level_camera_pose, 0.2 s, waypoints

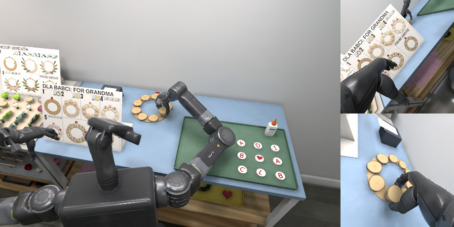R -46 832 857, 0 100 0, -63 0 78, 50, tips 15 13 124, 24 78 125, 7 79 126, -10 43 56, -22 42 51. L -538 734 531, 3 100 3, -52 4 -86, 96, tips 15 12 123, 21 -106 124, 4 -106 125, -13 -107 122, -28 -104 102. Base. Camera 880, -1 71 70, 100 1 0
R488708464500600500437500578050t500500500i500500500m500500500r500500500l500500500 L366684383503600503448504414096t500500500i500500500m500500500r500500500l500500500 B500500500

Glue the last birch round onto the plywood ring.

R488711464500600500437500578035t500513498i499494499m500494499 L365684383
